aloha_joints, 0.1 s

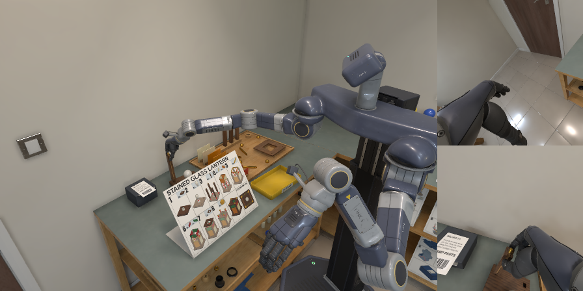R joints 65 80 -82 49 45 -62 79, 567 -665 187, 28 1 -96, 13 -99 3, 7, tips 16 30 124, 15 62 125, 7 43 68, -10 41 60, -21 41 54. L joints 28 70 -31 98 36 -116 25, 535 209 362, 0 0 -100, -100 0 0, 96, tips 15 12 123, 21 -106 124, 4 -106 125, -13 -107 122, -28 -104 102. Torso joints 573. Base. Camera 882 588 963, -38 -78 -49, -89 46 -4
[0.480, 1.216, -0.546, 1.704, 0.630, -2.023, 0.434, 1.00, 0.015, 0.012, 0.123, 0.021, -0.106, 0.124, 0.004, -0.106, 0.125, -0.013, -0.107, 0.122, -0.028, -0.104, 0.102, 1.142, 1.397, -1.430, 0.859, 0.779, -1.084, 1.381, 0.08, 0.016, 0.030, 0.124, 0.015, 0.062, 0.125, 0.007, 0.043, 0.068, -0.010, 0.041, 0.060, -0.021, 0.041, 0.054, 0.573, 0.000, 0.000, 0.000]

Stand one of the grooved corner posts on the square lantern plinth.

[0.480, 1.216, -0.546, 1.704, 0.630, -2.023, 0.434, 1.00, 0.015, 0.012, 0.123, 0.021, -0.106, 0.124, 0.004, -0.106, 0.125, -0.013, -0.107, 0.122, -0.028, -0.104, 0.102, 1.141, 1.393, -1.431, 0.856, 0.776, -1.080, 1.383, 0.00, 0.015, 0.035, 0.123, 0.015, 0.058, 0.124, 0.007, 0.043, 0.069, -0.010, 0.041, 0.060, -0.021, 0.040, 0.055, 0.573, 0.000, 0.000, 0.000]
